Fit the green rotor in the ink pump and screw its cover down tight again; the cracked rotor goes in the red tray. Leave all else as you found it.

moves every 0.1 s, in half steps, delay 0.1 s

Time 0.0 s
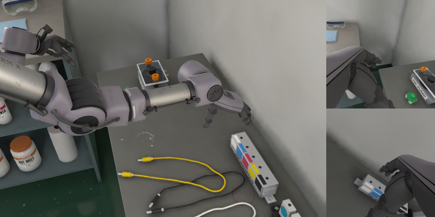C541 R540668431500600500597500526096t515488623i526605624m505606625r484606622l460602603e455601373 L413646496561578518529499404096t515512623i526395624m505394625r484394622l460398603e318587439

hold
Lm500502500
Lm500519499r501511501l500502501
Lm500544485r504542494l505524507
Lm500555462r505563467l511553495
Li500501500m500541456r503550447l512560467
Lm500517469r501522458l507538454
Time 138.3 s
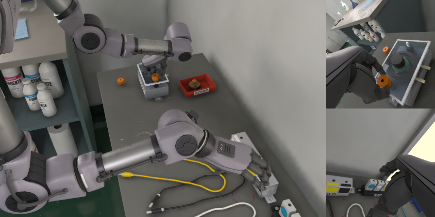C541 R542661377529595506593473476096t515488623i526605624m505606625r484606622l460602603e431619341 L484682511500600500595500469014t515474624i522434626m505457574r489460566l473462559e441610465

L498502502500572500500t501487497i499516495m500500497r500500497l500500497
L498502500500594500500t501481494i498521492
L498502500500606500500t501483495i498518493m500500497r500500497
L496502500500608498500m500500497r500500497l500500498
L496502500500606498500i499517494m500500497l500500498
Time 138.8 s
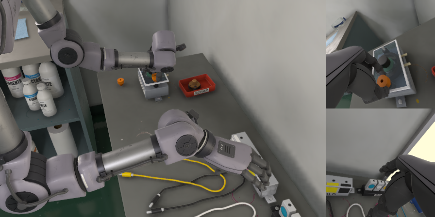C541 R542661377529595506593473476096t515488623i526605624m505606625r484606622l460602603e431619341 L484682512500600499547499412011t515473624i522436625m505457570r489460562l473462556e425616457

L496500502502608498500t502484496m500500497r500500497l500500498
L496500502502606500500t502485496m500500497l500499498
L496502502500606500500i499516495m500500497r500499497l500499498
L498502504500606498500t501486496i499515495m500500497l500499498
L498500504500608498500t501487497i499514496r500499498l500499498
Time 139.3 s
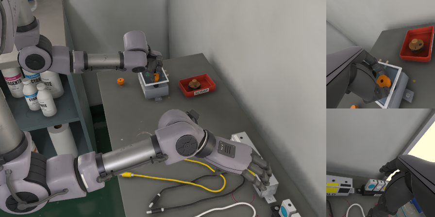C541 R542661377529595506593473476096t515488623i526605624m505606625r484606622l460602603e431619341 L484682512499600500462500407011t515473624i522436625m505457566r488459559l473461553e401619456

L498500504498608498500t501488497i499513496m500499498r500499498
L498502504498610500500t501489497i499512496r500499499l500499499
L500502504500608500500t500490498i499511497m500499499r500499499
L500500504500608500500t500491498
L500500504498606500500t500490498
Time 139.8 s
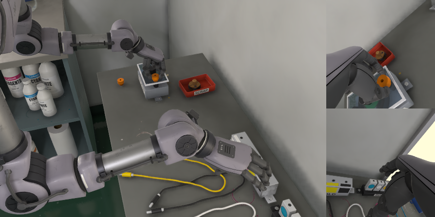C541 R542661377529595506593473476096t515488623i526605624m505606625r484606622l460602603e431619341 L484682512499600501401500490013t516473624i522436626m505455563r488458556l472460551e389615475

L502502504496608500500
L502500504496606500500t499491498i499511497
L502500504498608500500t499492498i499510497
L502500502498606500500t499493498i499509497
L504500502498606500500t499494499
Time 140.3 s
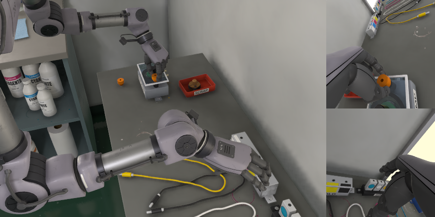C541 R542661377529595506593473476096t515488623i526605624m505606625r484606622l460602603e431619342 L485682512500600501435500576012t516473624i522435626m505455563r488457556l472460551e403610493

L504500500500610502500t499493498i499511497r500500501
L504498498500604502500t500489497i499515495
L504498498500588502500t500485496i498520494
L502498500500562502500t500484495i498520493
L504498500500534502500t501483495i499521493r500500499
